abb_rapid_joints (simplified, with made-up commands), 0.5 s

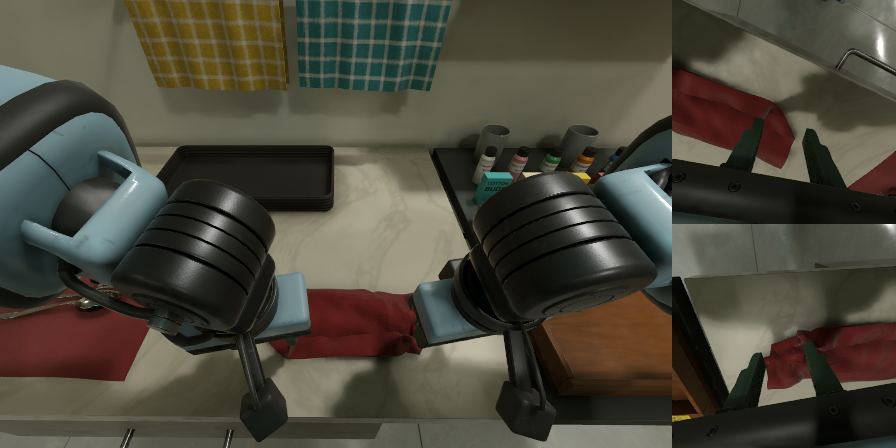R joints 142 39 -101 137 89 -81 88, 382 -132 861, 18 1 -98, -17 99 -2, 45. L joints 151 26 -109 133 -86 72 -66, 376 82 859, 18 1 -98, -17 98 -2, 45. Torso joints 299. Base. Head 0 45. Camera 228 -1 1202, 71 0 -71, 0 -100 0
T_ROB_R: MoveAbsJ [141.6,38.8,-100.8,137.1,89.4,-81.3,88.0], v10, fine, tool0;
T_ROB_R: g_MoveTo 44.8;
T_ROB_L: MoveAbsJ [151.1,25.7,-109.3,133.1,-86.3,71.7,-65.8], v10, fine, tool0;
T_ROB_L: g_MoveTo 44.7;
Set_torso [299.2];
Set_base [0.0,0.0,0.0];
Set_head [0.1,44.9];

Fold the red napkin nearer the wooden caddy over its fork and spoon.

T_ROB_R: MoveAbsJ [141.2,45.6,-99.0,132.3,97.4,-83.6,55.3], v80, fine, tool0;
T_ROB_R: g_MoveTo 54.8;
T_ROB_L: MoveAbsJ [150.6,33.3,-108.6,128.7,-78.2,75.1,-58.3], v100, fine, tool0;
T_ROB_L: g_MoveTo 54.7;
Set_torso [300.2];
